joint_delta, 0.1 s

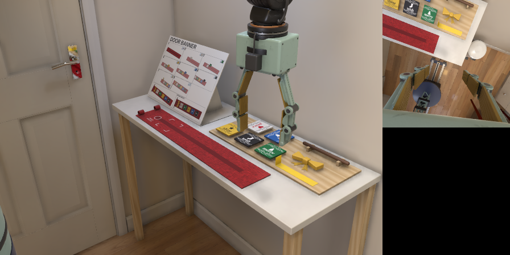R joints 7 38 109 -1 34 -18, 750 -88 242, -1 0 -100, 21 -98 0, 113. Torso joints 231. Base. Camera 103 -730 699, 50 74 -44, 82 -57 -4

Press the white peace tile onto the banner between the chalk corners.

R466526463509501412473 B500500500
